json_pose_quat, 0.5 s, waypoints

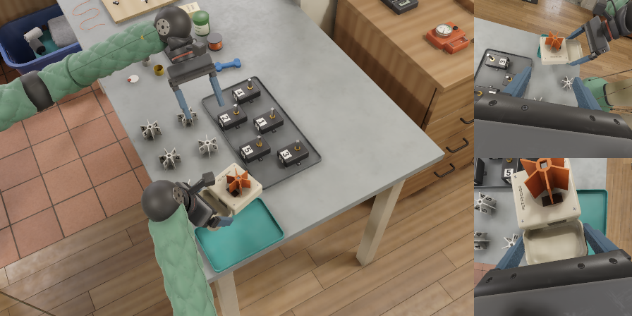R 694 -137 97, 56 6 -83, 9 -100 -1, 104. L 806 24 239, -16 -71 -69, -98 19 4, 78. Camera 421 -684 1149, 32 48 -82, 79 -61 -6
{"right": {"position": [0.694, -0.137, 0.097], "rotation": [0.016, -0.954, -0.043, -0.295], "gripper": 0.104}, "left": {"position": [0.806, 0.024, 0.239], "rotation": [0.318, 0.591, -0.702, 0.238], "gripper": 0.078}}

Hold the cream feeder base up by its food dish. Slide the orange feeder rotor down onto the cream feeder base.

{"right": {"position": [0.682, -0.188, 0.060], "rotation": [-0.022, -0.948, 0.076, -0.308], "gripper": 0.094}, "left": {"position": [0.808, 0.033, 0.244], "rotation": [0.318, 0.592, -0.702, 0.236]}}
